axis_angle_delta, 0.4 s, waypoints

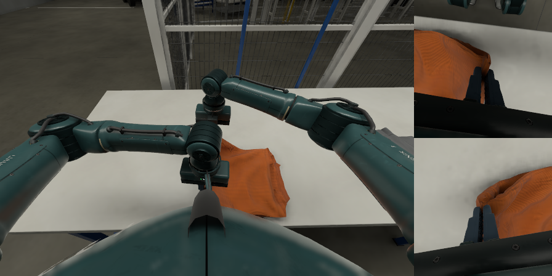R 519 -20 923, 1 1 -100, -10 -100 -1, 4. L 304 4 924, 0 0 -100, 10 99 0, 7. Base. Head 0 48. Camera 108 0 1360, 67 0 -74, 0 -100 0

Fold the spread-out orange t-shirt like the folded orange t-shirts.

right position: 0.0 0.0 4.5; gripper: 0.0
left position: -0.1 0.1 4.5; rotation: 0.00 0.85 0.53 0.1; gripper: 0.4
base: 0.0 0.0 0.0
head: -0.1 0.0
